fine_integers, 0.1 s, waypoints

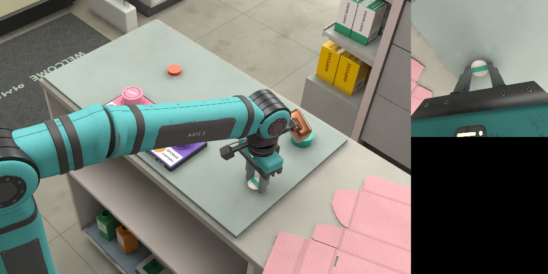R 572 -192 27, 0 0 -100, 30 95 0, 38. Base. Camera -144 -603 1014, 55 44 -72, 64 -77 2
57225,-19234,2737,-4745,-31047,18,3800,0,0,0

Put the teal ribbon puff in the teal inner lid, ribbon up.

57221,-18953,4724,-4602,-31073,25,3501,-24,-10,0
